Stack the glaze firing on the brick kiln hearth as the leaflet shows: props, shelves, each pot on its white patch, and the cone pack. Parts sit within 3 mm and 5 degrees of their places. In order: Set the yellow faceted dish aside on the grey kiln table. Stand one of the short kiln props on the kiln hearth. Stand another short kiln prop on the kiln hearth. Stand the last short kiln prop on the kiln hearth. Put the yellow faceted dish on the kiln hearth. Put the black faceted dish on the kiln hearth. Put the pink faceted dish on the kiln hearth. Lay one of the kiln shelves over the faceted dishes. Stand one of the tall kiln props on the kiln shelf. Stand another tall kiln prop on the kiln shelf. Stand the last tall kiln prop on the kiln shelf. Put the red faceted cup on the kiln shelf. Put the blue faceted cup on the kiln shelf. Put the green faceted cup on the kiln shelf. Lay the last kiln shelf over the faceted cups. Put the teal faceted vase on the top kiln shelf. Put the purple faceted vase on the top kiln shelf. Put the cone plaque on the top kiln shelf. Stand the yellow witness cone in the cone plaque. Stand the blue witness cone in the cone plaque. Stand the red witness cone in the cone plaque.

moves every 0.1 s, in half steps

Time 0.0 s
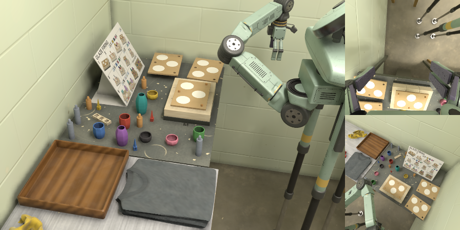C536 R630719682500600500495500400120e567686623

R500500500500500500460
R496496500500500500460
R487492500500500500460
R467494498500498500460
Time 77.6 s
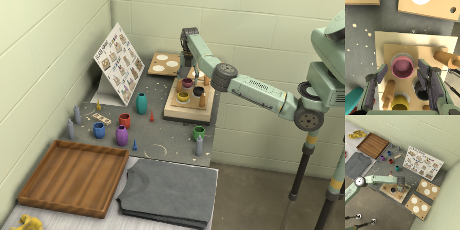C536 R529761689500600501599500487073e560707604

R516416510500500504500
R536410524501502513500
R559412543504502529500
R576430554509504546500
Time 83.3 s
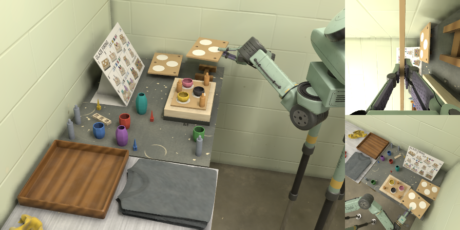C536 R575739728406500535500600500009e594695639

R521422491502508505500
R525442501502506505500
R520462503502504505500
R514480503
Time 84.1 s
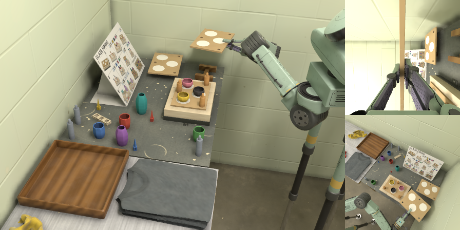C536 R579729728408499539499600500009e595686635

Re506496502
hold
R501496498502500505500
hold
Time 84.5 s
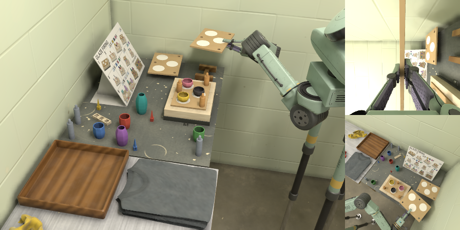C536 R579729728408498539498600501009e595686636

hold
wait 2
R500494500
hold
hold
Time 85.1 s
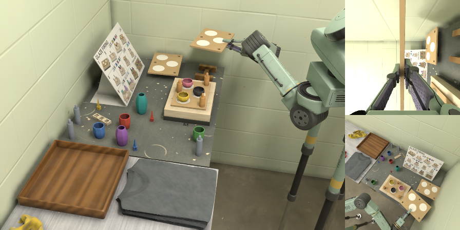C536 R579728728408498539498600501009e595686636

R501496498
hold
B501500501
B504503507
B510510519
B517518534
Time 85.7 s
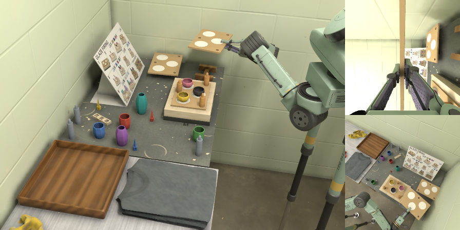C536 R575728724407498537498600500009e592686632

B524525548
B529530558
B532534566
B533536571
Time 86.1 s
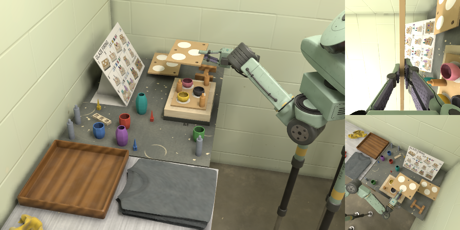C536 R541729688402498521498600500009e574686600

B534538573
B533536570
B532534565
B528530559
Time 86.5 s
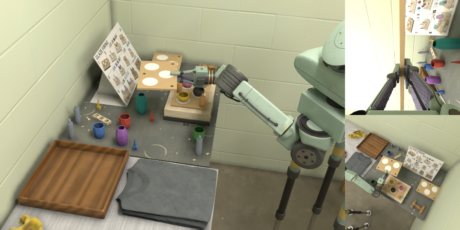C536 R507728635400498500498600500009e558686556

B523525549
R503496503500500504500 B518519538
B512512524
B505504510
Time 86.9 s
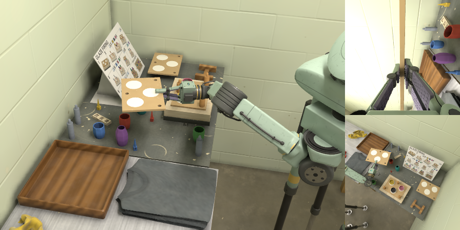C536 R494728602401498488498600500009e553686530

hold
hold
hold
hold
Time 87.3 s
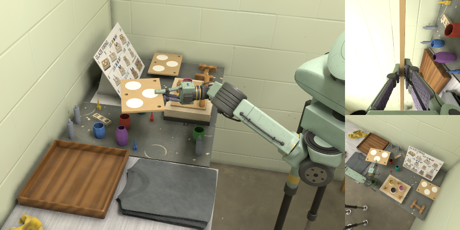C536 R494728603401498488498600500009e553686531

hold
hold
R505490504
R511482510
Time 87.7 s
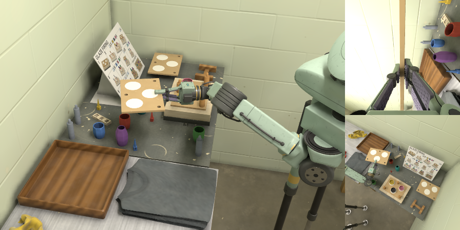C536 R494728602401498488498600500009e553686530

R528478529
R544482548499502504500
R561490571499508504500
R571496584500512504500
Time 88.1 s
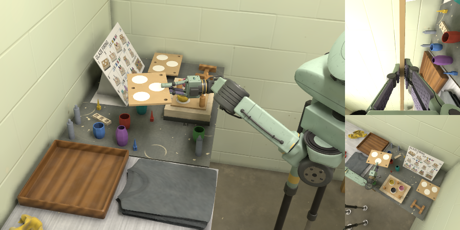C536 R502725612401498490498600500009e557686537

R581504592500516504500
R579510591499516504500
R579516591499516502500
R581518592501516503500
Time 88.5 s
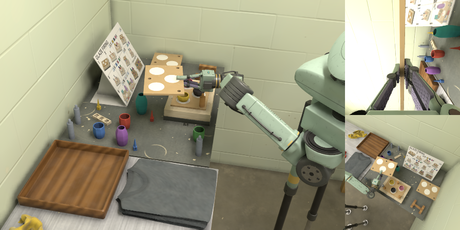C536 R519728632400498501498600500009e564692551

R582520590500516504500
R582520590500518504500
R582524590499518504500
R580524585500516504500
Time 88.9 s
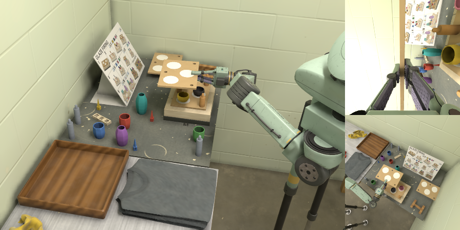C536 R536733651401498513498600500009e574699564

R575530579500512504500
R564532568501508503500
R546540549501506503500
R525540526
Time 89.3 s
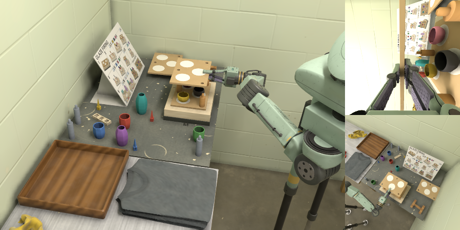C536 R550741666402498519498600500009e585709574

R508532512
R501518503
R500508500
hold
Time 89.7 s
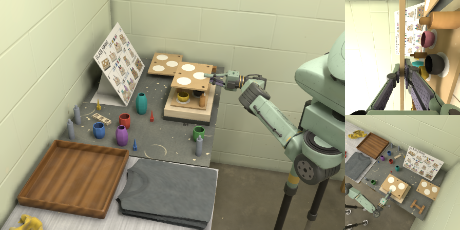C536 R551746668402498520498600500009e587713576

hold
hold
R501508498
R501518496500498504500
R501530498
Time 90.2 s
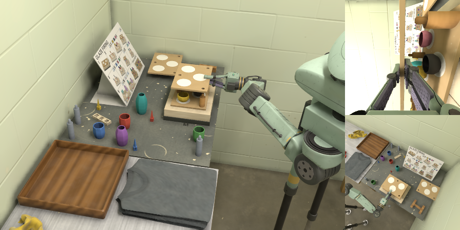C536 R552749667402498519498600500009e587715576

R501534498
R503534499
R501526498
R500516500
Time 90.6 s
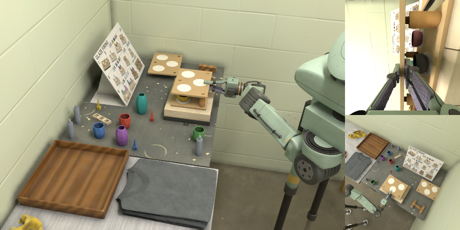C536 R552756667402498519498600500009e589720577

R500510500
hold
hold
R500500500500500500512
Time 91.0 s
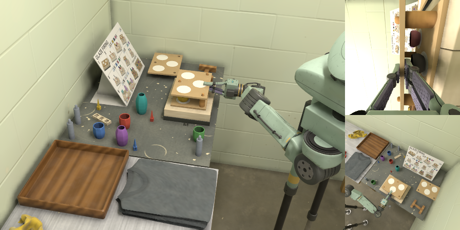C536 R552757667402497519498600500009e589721577

hold
hold
hold
hold
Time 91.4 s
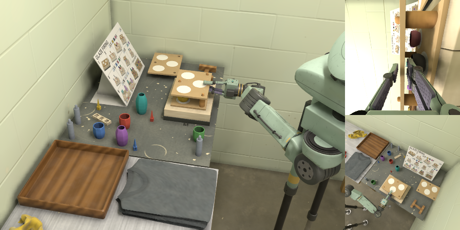C536 R552757667402497519497600501021e589721577

hold
R507502498
R521502495
R541498492
R559492490e521484508
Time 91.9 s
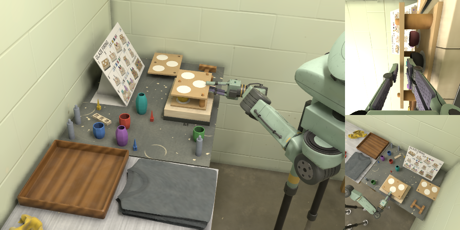C536 R556757666402497519497600500021e590720578

R560490488
R544490491
R525492496
hold
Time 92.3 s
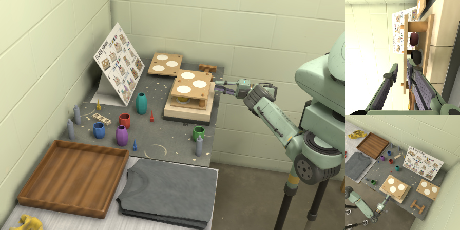C536 R566755665402497519497600501021e593718579

hold
hold
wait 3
R500502500
hold
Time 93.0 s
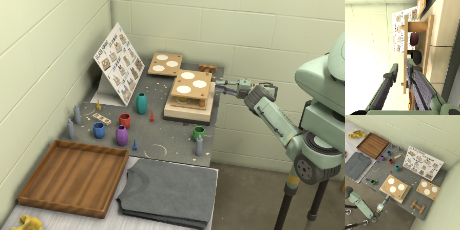C536 R566755665402497519497600500021e593718579

R500502500
hold
hold
R500488500500500500527
R501474498
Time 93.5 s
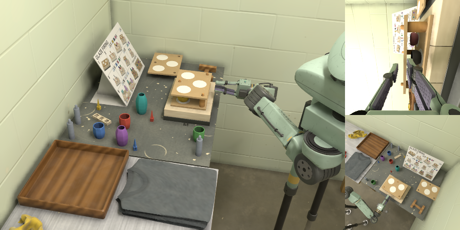C536 R566755665402497519497600500021e593717579

R496458488500500496500
R490448475500502487500
R479442447503504475500
R470446421504506461500
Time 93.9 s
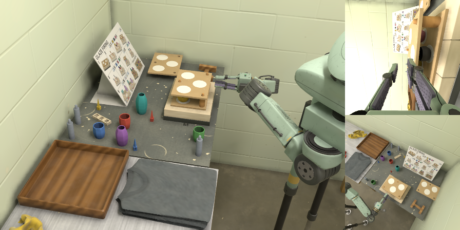C536 R564745659402507521507600501026e584706573

R464458406502508448500
R463468399501508441500
R463482397498510435500
R463492393497510433500
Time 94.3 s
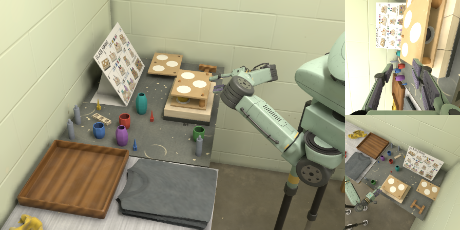C536 R557738638415545528547588499048e561691547

R462500390497510433500
R462508390495510432500
R464512391493510433500e432548349
R465514391493510433500e446566358
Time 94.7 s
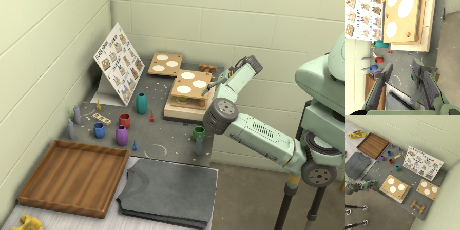C536 R549738614448580531582556492048e544695513

R465516393493510433500e462574373
R465518391490510435500e476576387
R465526391491508443500e487574402
R468536401492508457500
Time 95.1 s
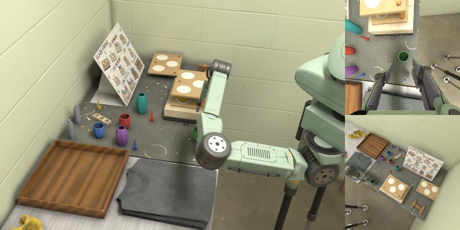C536 R542742591491596528598514483048e538710488

R474546425494504470500
R484550451495502483500
R492544476
R496528494
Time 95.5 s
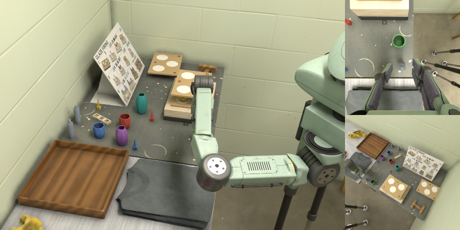C536 R538752579505596526598500481048e538720477

R500516500
R500508500
hold
hold
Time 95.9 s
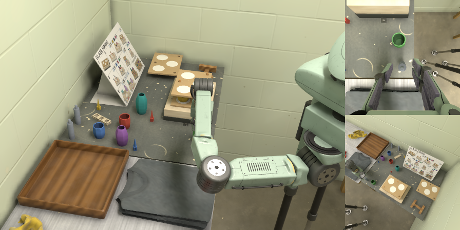C536 R538754579505597525598500481048e538721477

hold
R500508500
R499520497
R498538495
R496552492
